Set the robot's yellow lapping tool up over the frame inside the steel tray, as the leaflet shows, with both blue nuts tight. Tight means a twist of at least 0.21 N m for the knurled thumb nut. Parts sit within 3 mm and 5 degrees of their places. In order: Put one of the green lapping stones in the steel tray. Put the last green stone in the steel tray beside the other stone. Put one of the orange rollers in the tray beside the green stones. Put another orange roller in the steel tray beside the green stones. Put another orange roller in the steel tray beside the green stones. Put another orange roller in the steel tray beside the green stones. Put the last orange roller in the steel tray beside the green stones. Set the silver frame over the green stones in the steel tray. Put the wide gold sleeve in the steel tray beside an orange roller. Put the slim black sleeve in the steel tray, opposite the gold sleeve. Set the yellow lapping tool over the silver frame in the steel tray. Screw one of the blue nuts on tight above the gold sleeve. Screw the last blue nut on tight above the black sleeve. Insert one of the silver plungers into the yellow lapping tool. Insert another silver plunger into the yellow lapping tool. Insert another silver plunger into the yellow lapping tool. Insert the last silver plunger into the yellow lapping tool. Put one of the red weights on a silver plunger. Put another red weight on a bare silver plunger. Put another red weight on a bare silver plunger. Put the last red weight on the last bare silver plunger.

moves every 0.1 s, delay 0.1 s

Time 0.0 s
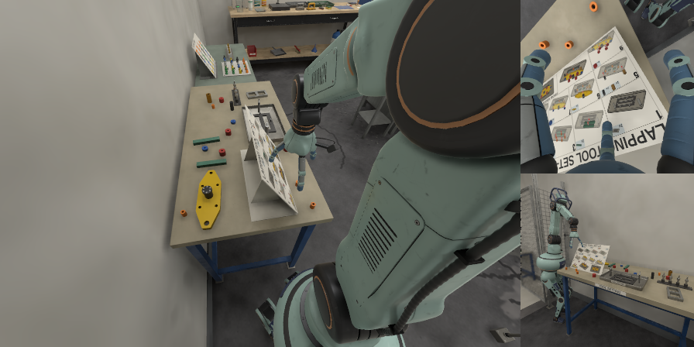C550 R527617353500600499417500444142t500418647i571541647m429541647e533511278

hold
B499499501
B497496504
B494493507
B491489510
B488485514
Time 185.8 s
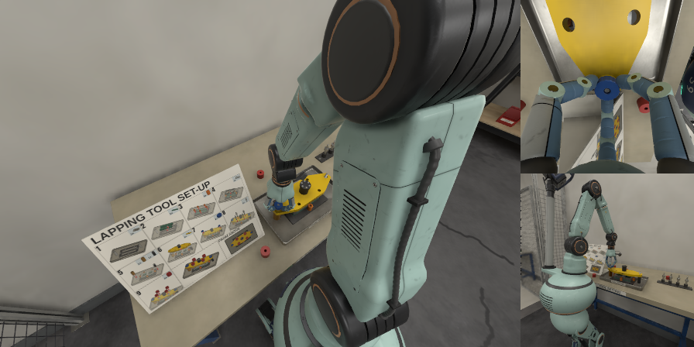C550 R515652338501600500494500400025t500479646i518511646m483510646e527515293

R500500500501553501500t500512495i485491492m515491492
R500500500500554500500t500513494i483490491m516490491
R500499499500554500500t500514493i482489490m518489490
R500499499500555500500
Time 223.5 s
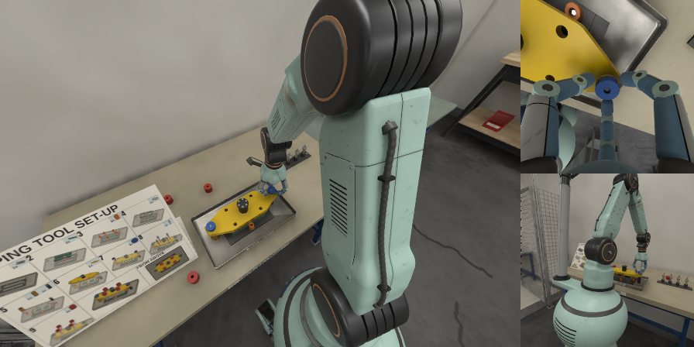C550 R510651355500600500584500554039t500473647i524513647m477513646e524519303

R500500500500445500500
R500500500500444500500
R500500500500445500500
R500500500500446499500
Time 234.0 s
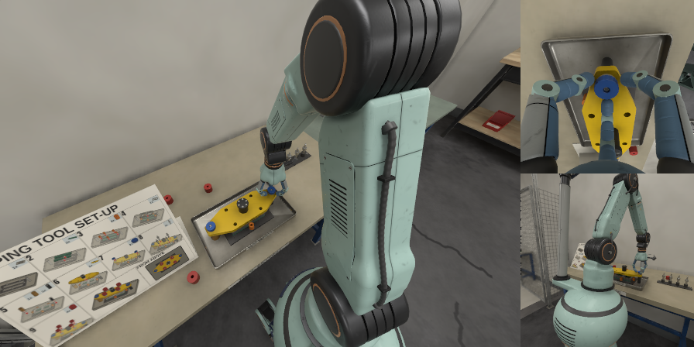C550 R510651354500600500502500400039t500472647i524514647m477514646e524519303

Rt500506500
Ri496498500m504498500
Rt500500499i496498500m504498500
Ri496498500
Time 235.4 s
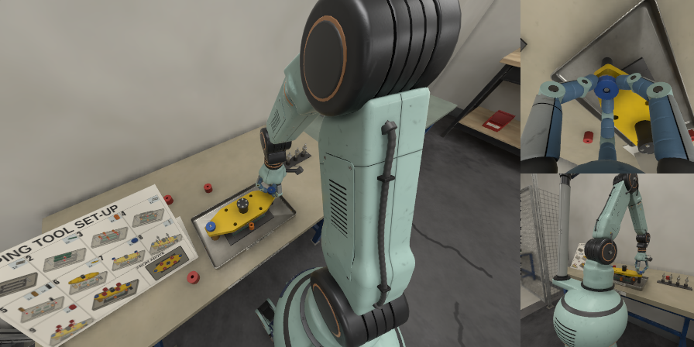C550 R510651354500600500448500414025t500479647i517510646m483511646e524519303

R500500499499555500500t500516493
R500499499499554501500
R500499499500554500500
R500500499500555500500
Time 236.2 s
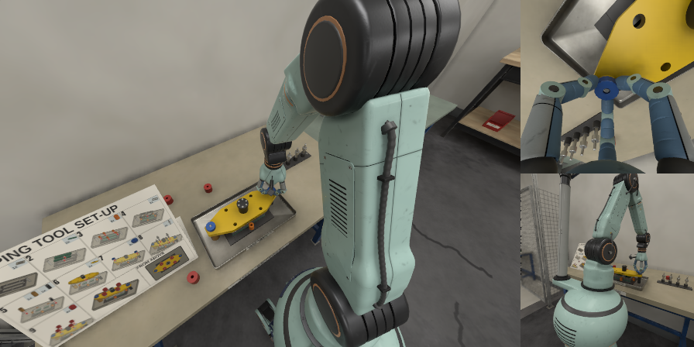C550 R510651355500600500427500568025t500480646i516511646m482511646e524519303

R500500499500554501500
R500499498500555501500
R500500498500555501500
R499500499500554500500i485486490
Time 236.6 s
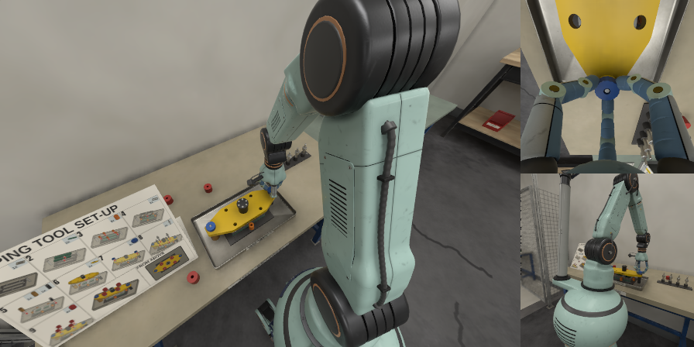C550 R510651355500600500502500600025t500480646i517511646m482511646e524520303

R499499499500555500500
R499500499500555501500
R499500499500555501500
R499500499500555500500
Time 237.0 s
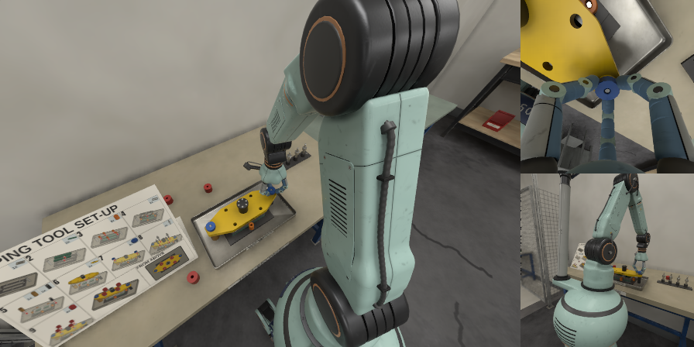C550 R510651355500600500575500566025t500480646i517511646m483511646e524520303

R499500499500554500500
R499500499500555501500
R499500499500555501500
R499500500500554500500
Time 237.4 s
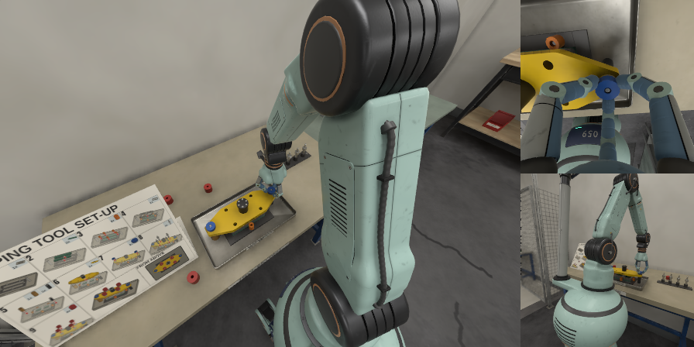C550 R510652354500600500599500488025t500480646i518510646m484512646e524520303

R499500500500555500500i482488489m515486490
R499500500500555500500
R500500500500542500500
R500500500500520500500
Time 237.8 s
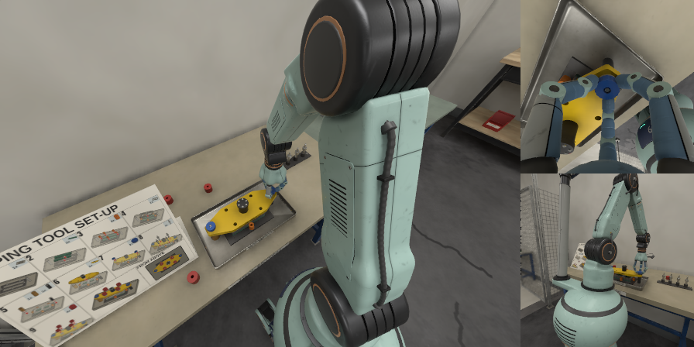C550 R510652354500600500558500418025t500479647i518510646m484511645e524520303

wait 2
Rt500512495i487491493m511490493
Rt500504498i495497498m504496498
Rt500499500i501500500m499501500
Rt500497500i503502500m497502500
Rt500495500i504502500m496502500
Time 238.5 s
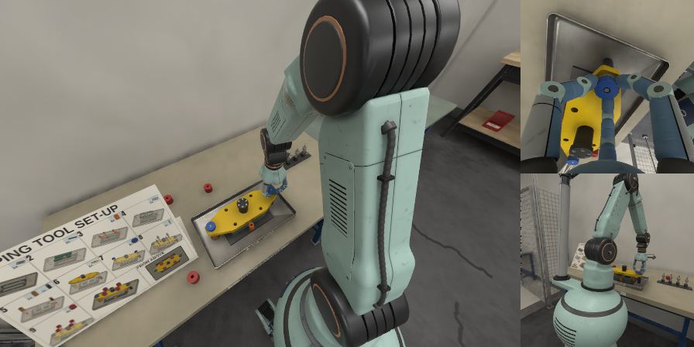C550 R510651354500600500543500410027t500478647i518510646m483511646e524520303

Rt500494500i505503500m494502500
Rt500496500m496502501
Rm497501501
R500500500500496500500
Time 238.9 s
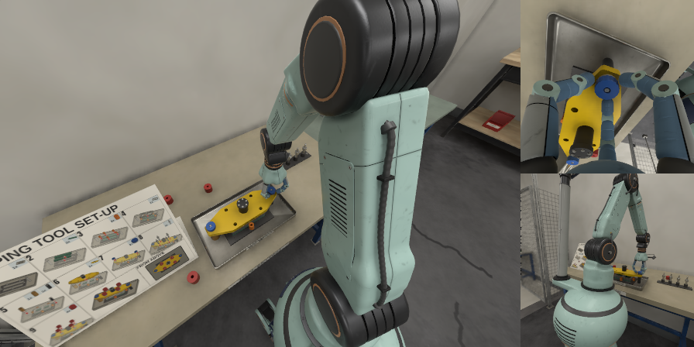C550 R510652354500600500543500410038t500472647i523513646m478513646e524520303

R500500500500477500500t500501500
R500499500500457500500
R500499500500447500500
R500500500500446500500
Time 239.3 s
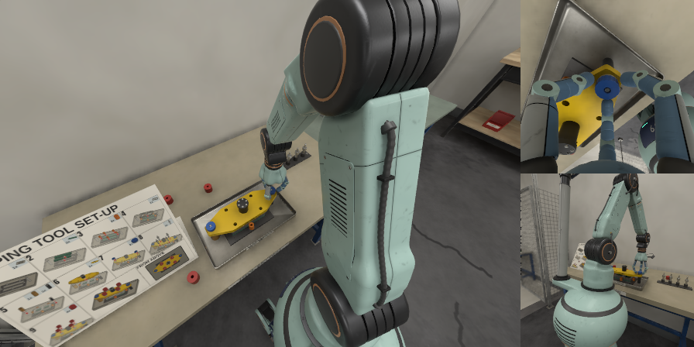C550 R510651354500600500571500430039t500473647i524514646m476514647e524520303

R500500500500446500500
R500500500500445499500
R500500500500445499500
R500500500500445500500
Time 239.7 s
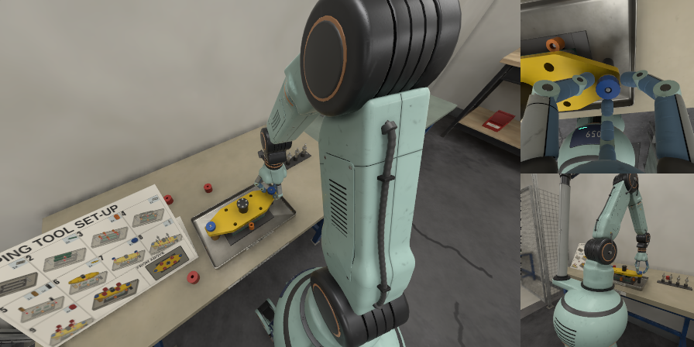C550 R510651354500600500600500505039t500473647i524514646m476514647e524520303

R500500500500445500500
R500500500500445500500
R500500500500446500500
R500500500500445500500
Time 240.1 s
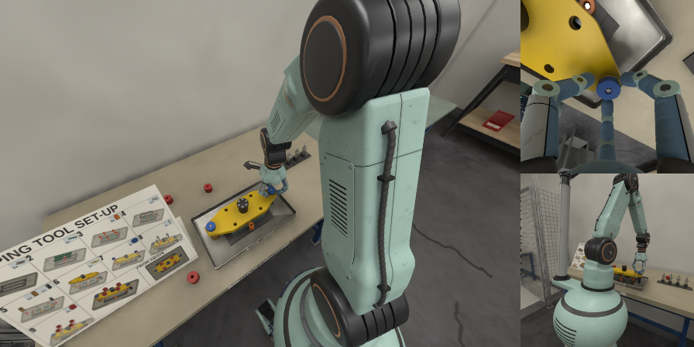C550 R510651354500600500563500578039t500473647i524514646m476514647e524520303

R500500500500445500500
R500500500500446499500
R500500500500446499500
R500500500500445500500
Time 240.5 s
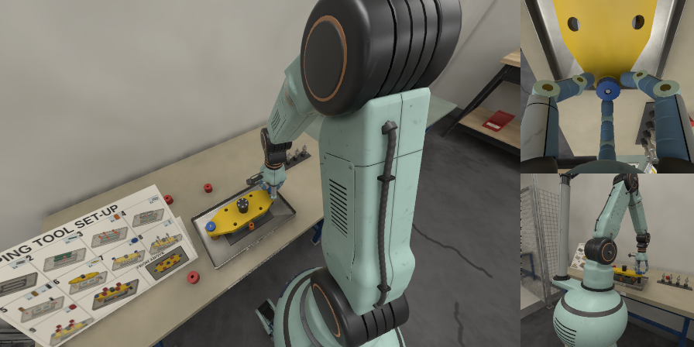C550 R510651354500600500485500599039t500473647i524514646m476514647e524519303

R500500501500445500500
R500499501500446500500
R500500500500446499500
R500500500500445499500
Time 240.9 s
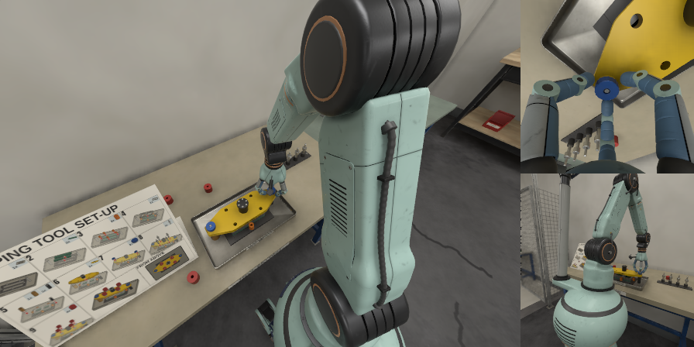C550 R510651355500600500416500555039t500473647i524514646m476514647e524520303

R500500500500445500500
R500500500500446500500
R500500500500446500500
R500500500500446500500
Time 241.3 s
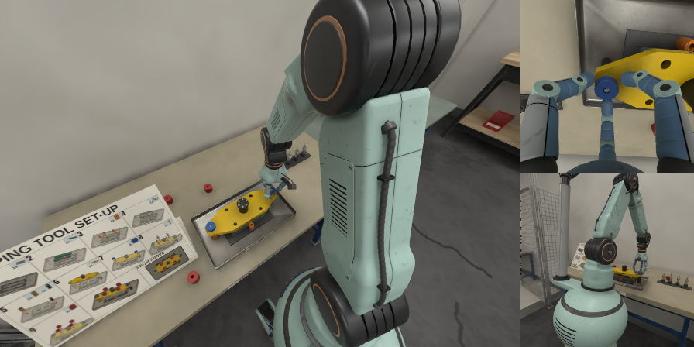C550 R510651355500600500403500474039t500473647i524514646m476514647e524520303

R500500500501446499500
R500500500501446499500
R500500500500446500500
R500500500500450500500
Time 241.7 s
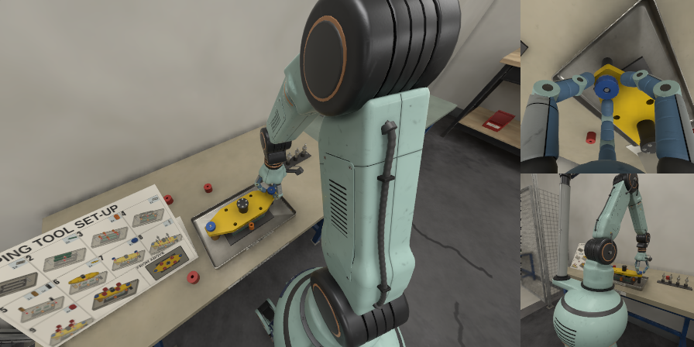C550 R510651355500600500455500411039t500473647i524514646m476514647e524520303

R500500500500468500500
R500499500500489500500
hold
R500500500
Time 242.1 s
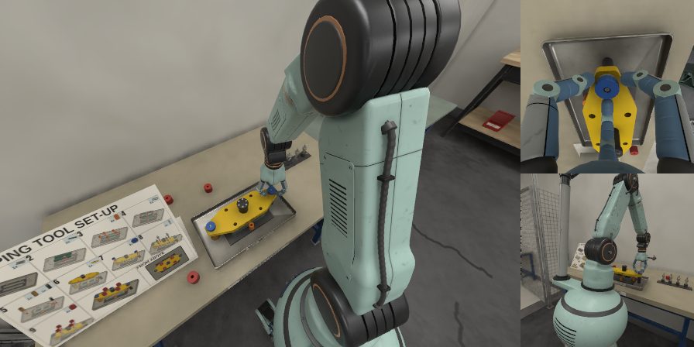C550 R510651355500600500502500400039t500473647i524514646m476514647e524519303

Rt500505500i496498500m504497500
hold
Rt500506500m504497500
Rt500506500i496498500m505498500
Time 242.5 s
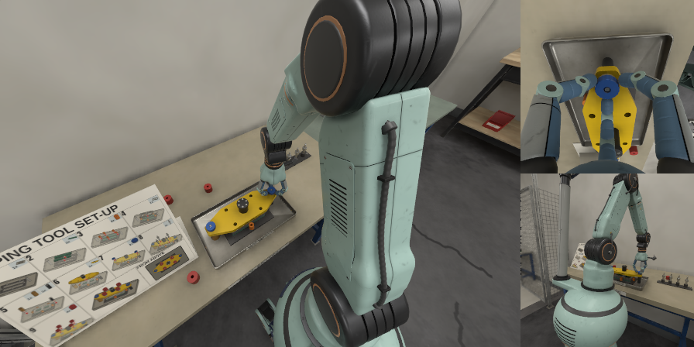C550 R510651355500600500502500400032t500477647i521512646m479512647e524519303

Rt500500499i496498500m505498500
Ri496498500m505498500
Rt500505498i497498498m504498498
Rt500513496i490494495m510494494
Rt500517494i484491492m516491491
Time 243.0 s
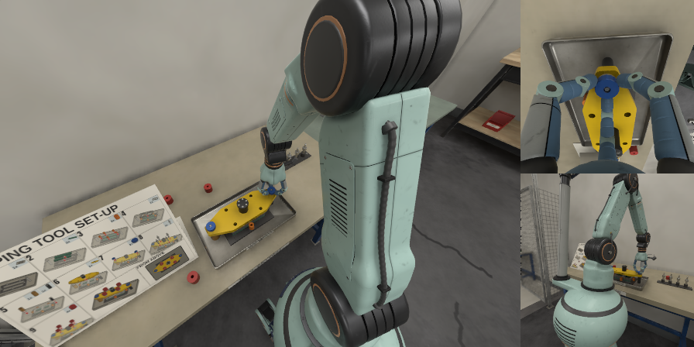C550 R510651355500600500502500400028t500478647i520511647m482510647e524519303

Rt500513495i487493494m513492493
R500500499500504500500t500514494i486492493m515491492
R500500499500523500500t500515494i484491492m516490491
R500500499500544500500t500516492i482490490m518488489
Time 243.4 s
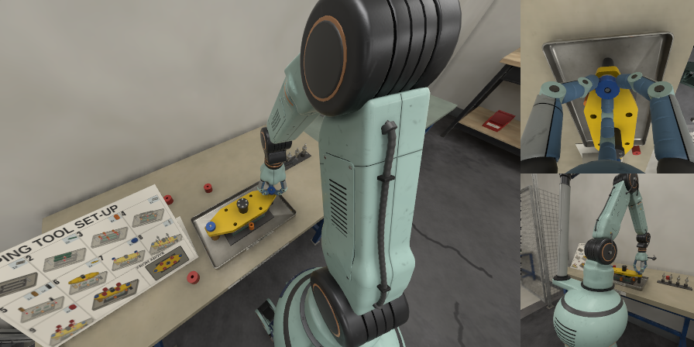C550 R510651355500600500495500400025t500480647i519510646m483510646e524520303

R500500499500554500500
R500500499500555501500
R500500499499555501500t500516493i482491491
R500500499499555500500
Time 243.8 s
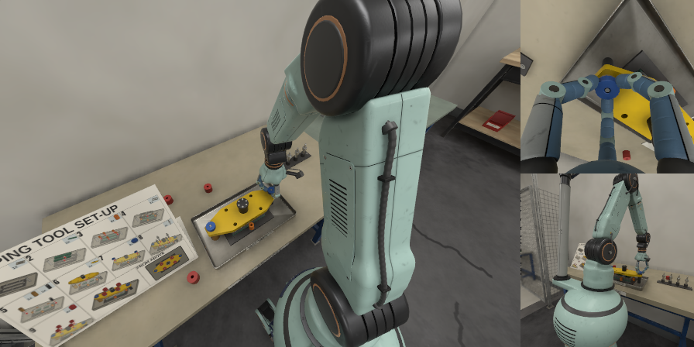C550 R510651355500600500425500434025t500480646i519510646m483510646e524519303

R500500499500555500500
R500500499500554501500
R500500499500554501500
R499500499499555500500
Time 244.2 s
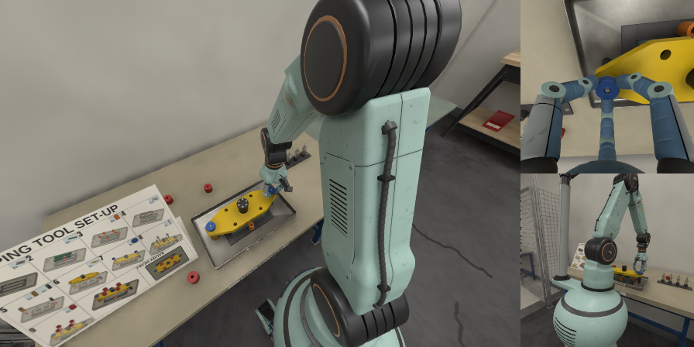C550 R510651355500600500401500512025t500480646i518510646m483510646e524519303

R499500499499555500500
R499500500500555501500
R500500500500554501500
R500500500500555501500
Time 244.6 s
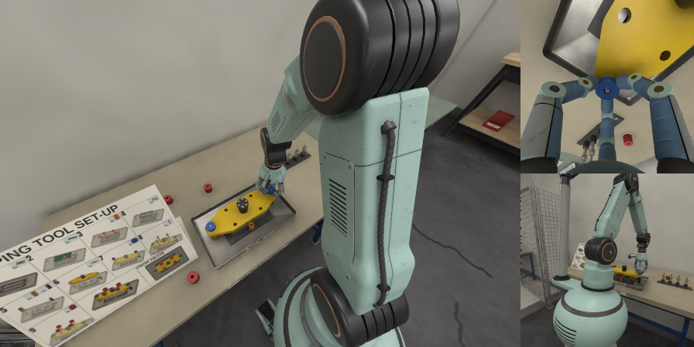C550 R510651355500600500443500582025t500480646i518510646m483510646e524520303

R499500500500555500500
R499500500500554500500
R500500500500554501500
R500500500500555501500
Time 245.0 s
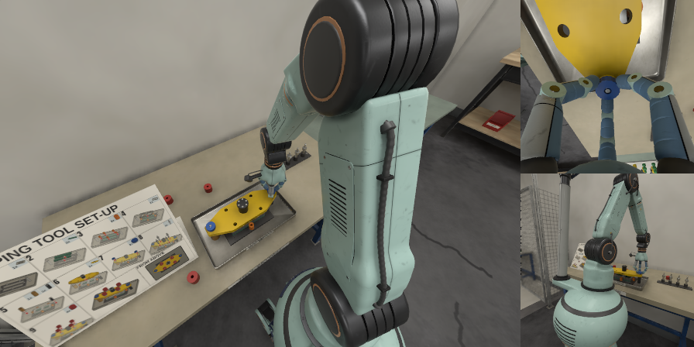C550 R510651355500600500522500598025t500480646i518511646m483510646e524520303

R500500500500555500500
R500500500500555500500
R500500500500554500500i482491490m518487489
R500500500500554500500
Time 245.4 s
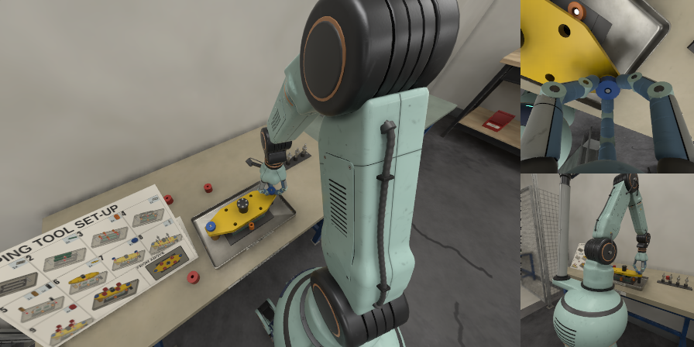C550 R510651355500600500587500549025t500480646i518510646m483510646e524520303

R500500500500555500500
R500500499500556500500
R500500499500555500500
R500500499500555500500
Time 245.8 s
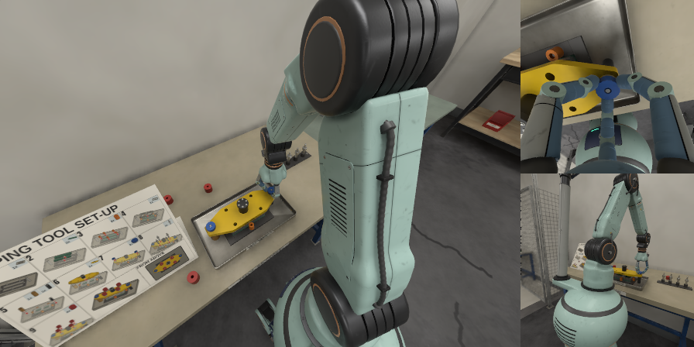C550 R510651355500600500595500468025t500480646i519510646m483510646e524520303

R500500499500555500500
R500500499500551500500
R500500499500531500500
R500500499500511500500
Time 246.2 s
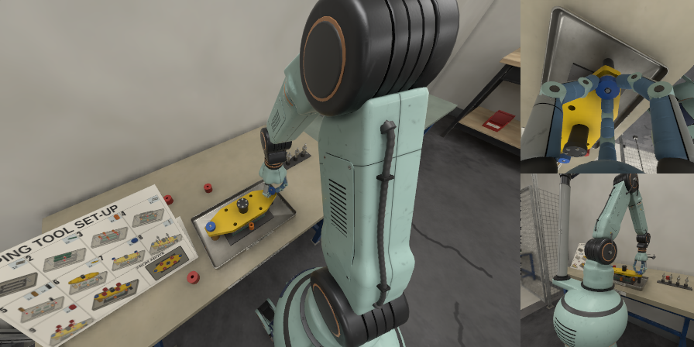C550 R510651355500600500546500411025t500480646i518510646m483510646e524520303

hold
Rm517486489
Rt500512495i486493493m513489492
Rt500504499i495498498m505496498
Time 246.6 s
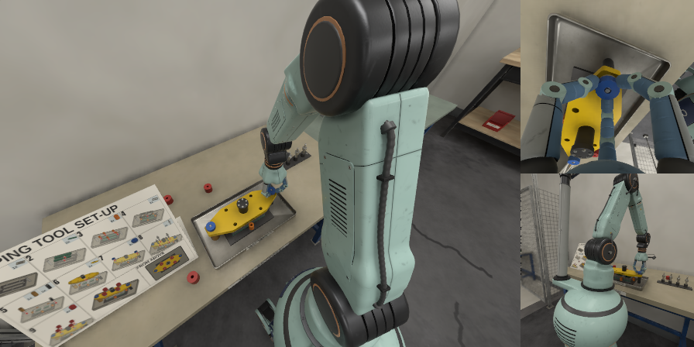C550 R510651355500600500542500409025t500480647i518510646m483510646e524520303

Rt500499500i501501500m499501500
Rt500497500i503502500m497502500
Rt500496500i504502500m496503500
Rt500494499i505503500m494503500
Rt500495499i503502500m496502500
Rt500497499
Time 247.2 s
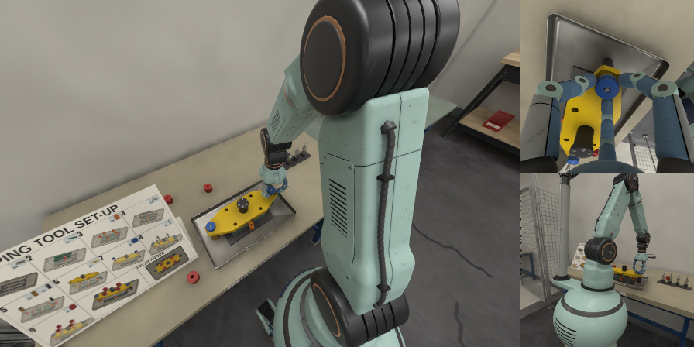C550 R510651354500600500543500410035t500475647i523512646m479512646e524520303

R500500500500496500500
R500500500500477500500t500501500
R500500500500456500500
R500500500500447500500
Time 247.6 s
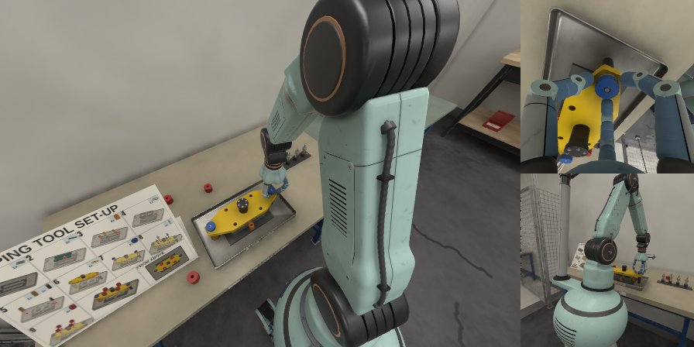C550 R510652354500600500556500417040t500472646i524514646m476513646e524520303

R500500500500445500500
R500500500500446500500
R501500500501446500500
R501500500501445500500
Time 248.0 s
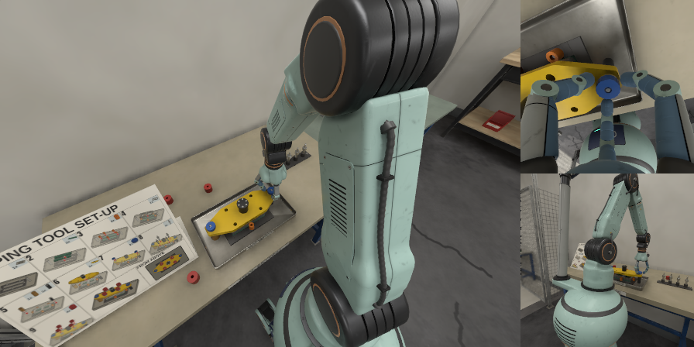C550 R510651354500600499599500484039t500473646i524514646m476513646e524520303

R500500500500446499500
R500500500500446499500
R500500500500445500500
R500500500500445500500
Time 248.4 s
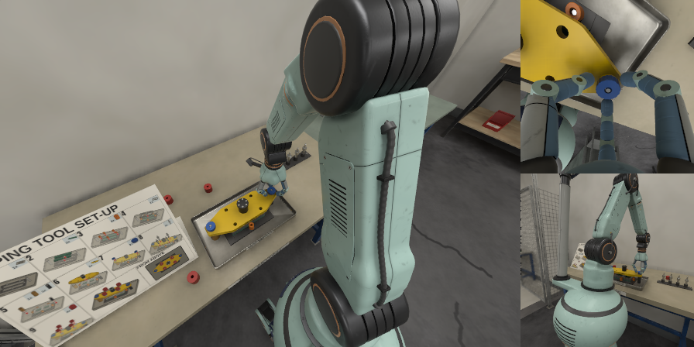C550 R510652354500600500578500563039t500473646i524514646m476513646e524520303

R500500500500445500500
R500500500500445499500
R500500500500445499500
R500500500500445500500
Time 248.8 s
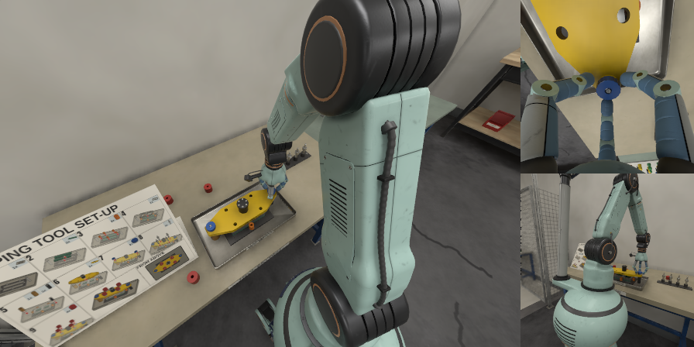C550 R510652354500600500505500600039t500473646i524514646m476513646e524520303

R500500500500446500500
R500500500500445500500
R500501500500445499500
R500501500500446499500
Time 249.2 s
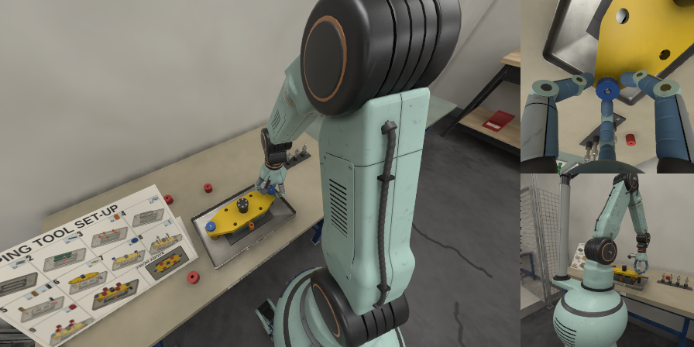C550 R510652354500600500429500570039t500473646i524514646m476513646e524520303

R500500500500446500500
R500500500500446500500
R500500500500446500500
R500500500500445499500
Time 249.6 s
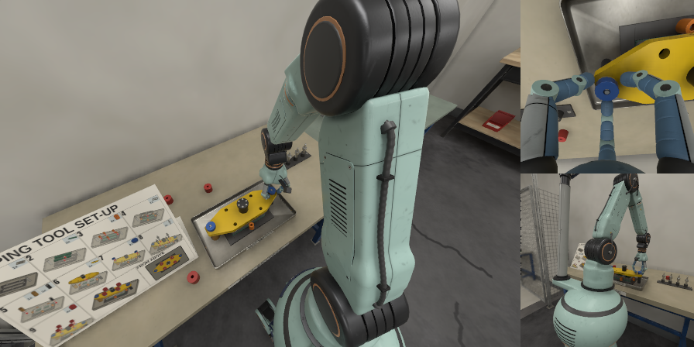C550 R510652354500600500400500506039t500473646i524514646m476513646e524520303

R500500500501446499500
R500500500500445500500
R500500500500445500500
R500500500500445500500
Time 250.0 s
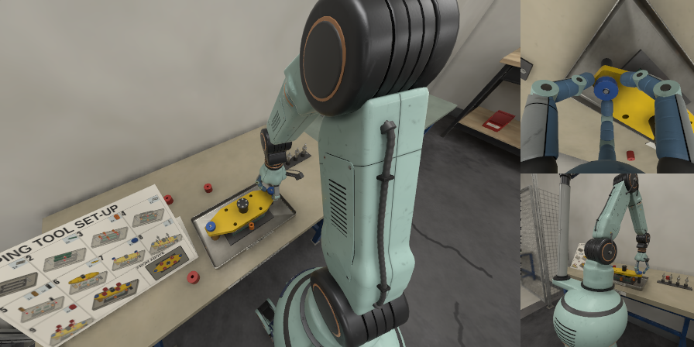C550 R510652354500600500436500423039t500473646i524514646m476513646e524520303

R500500499500449500500
R500500500500468500500
R500500500501490500500
hold
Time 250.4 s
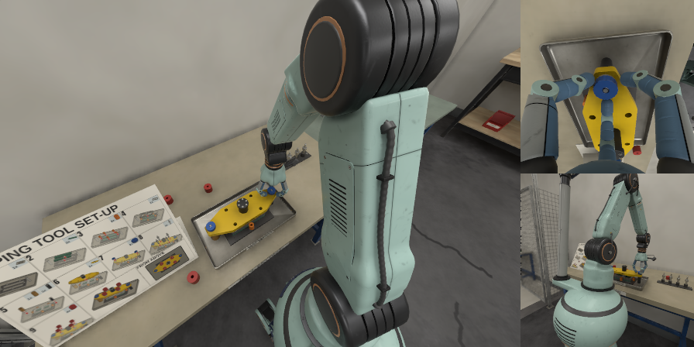C550 R510652354500600499500499400039t500473646i524514646m476513646e524520304

hold
Rt500504500i496498500m504498500
hold
hold
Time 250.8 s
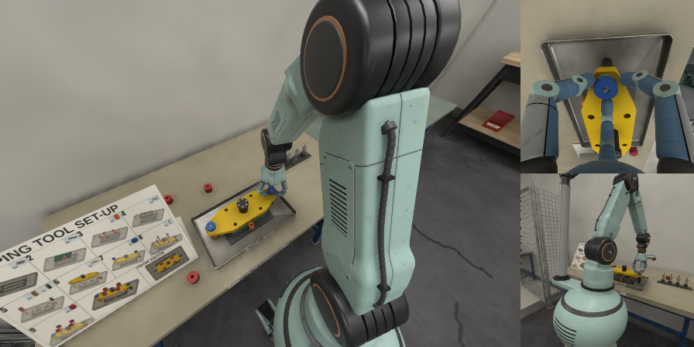C550 R510652354500600500502500400036t500475646i523513646m478513646e524520303

Rt500504500i496498500m504498500
Rt500499500m504498500
Ri496498500m504498500
Ri496498500m499500500
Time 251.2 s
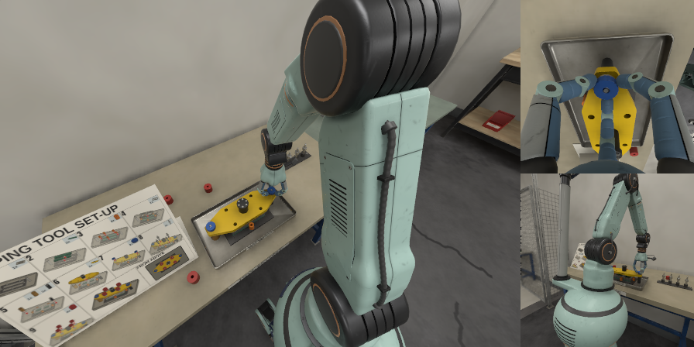C550 R510652354500600500502500400029t500475646i519511646m481511647e524520303

hold
Rt500506498i493496497m509495496
Rt500516494i482490489m521488489
R500500500500504500500i482490489m521488489
R500500501500522500500t500516493i480488487m522487487
R500500501499541500500t500519490i476486484m524485484
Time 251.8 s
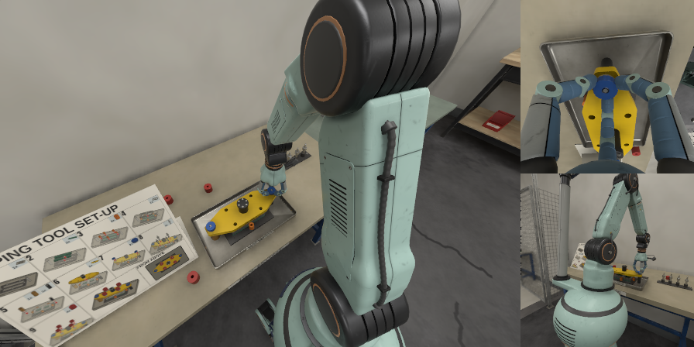C550 R510652354500600500495500400025t500477646i516509646m483510646e524520303

R500500500499550500500t500522489i474484481m528483481
R501500500500553500500t500524487i471482478m531481477
R501500500500552500500t500527485i468480474m534479473
R501500500500551500500t500528484i467479473m535478471
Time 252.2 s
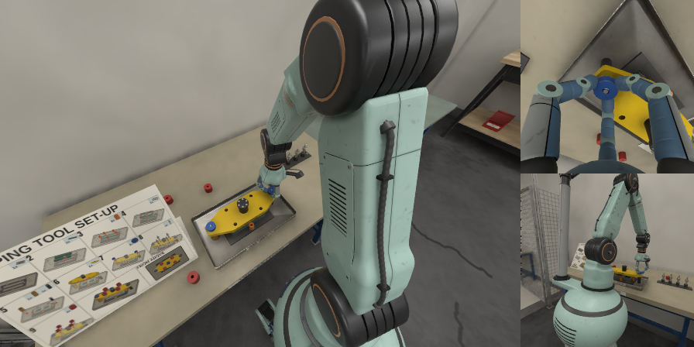C550 R510652354500600500428500431024t500478645i515510645m484511646e524520303

R501499500500552500500
R502499499500553501500t500527484
R502500499500553501500
R502500499499552500500
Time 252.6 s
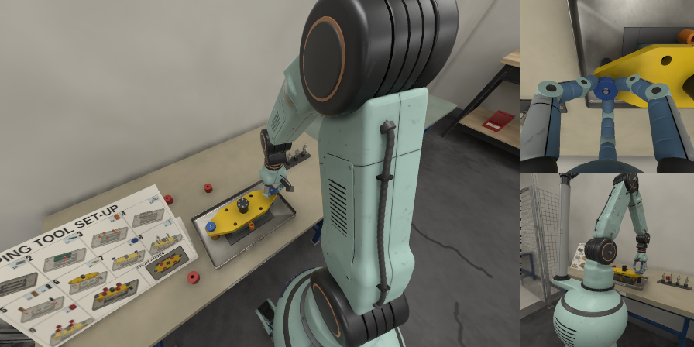C550 R510652354500600501400500503023t500479645i515510645m484511646e524520303

R502499499499552500500
R502499498499552500500
R502500498500551500500
R502500498500551500500
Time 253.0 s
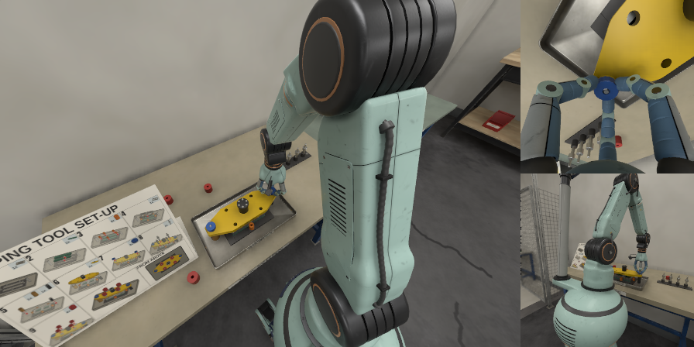C550 R510652355500600500432500574023t500479645i515511645m484511646e524520303

R501499497500552501500
R501499497499552501500
R501500497499552501500
R501500497499552500500t500526485i468477472m534476471
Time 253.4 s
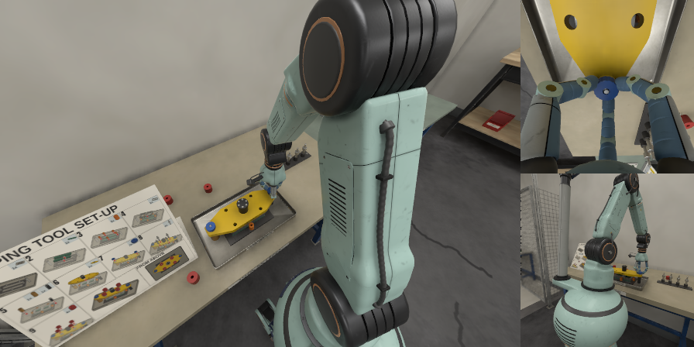C550 R510652355500600500494500600023t500479645i515511646m484511646e524520303

R501499497499552500500
R500500497500552500500
R500500497500552500500
R500499497500552501500
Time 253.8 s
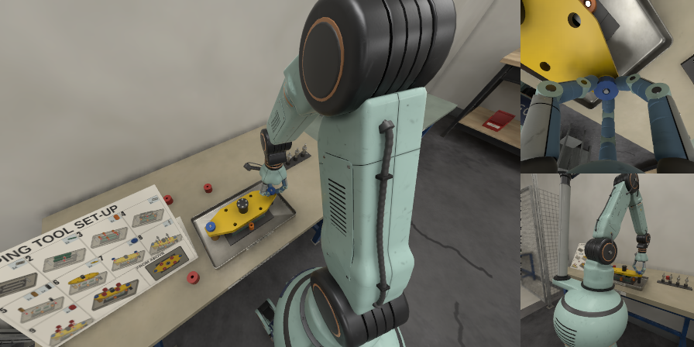C550 R510652355500600500574499567023t500479645i515510646m484511646e524520304

R499500497500552501500
R499500498499551501500
R499499498499552501500i467480473
R498500499500550500500
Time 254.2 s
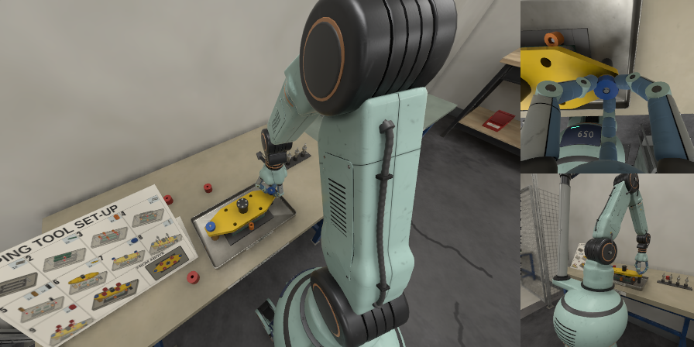C550 R510652354500600500600500504023t500479645i517509646m486512646e524520304

R498500500500545500500i464483472m529475472
R499499500500537500500m527473473
R500499501500529500500
R500499502500523500500t501527484i460487472m524471474
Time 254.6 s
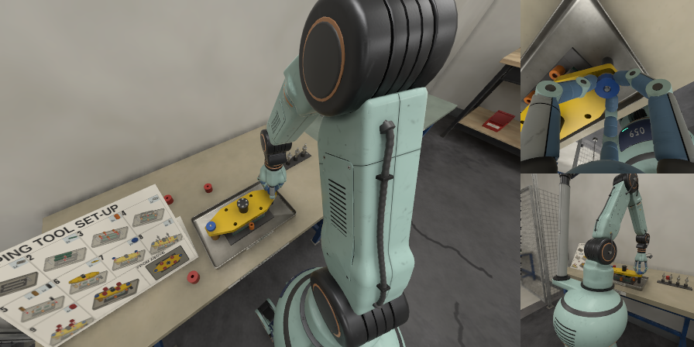C550 R510652354500600500581500442025t500478645i521505646m490513645e524520304

R501499502500513500500t501528484i458489471
Rt501527484i458490470m524469473
R500499500500501500500t501527485i459492472
hold
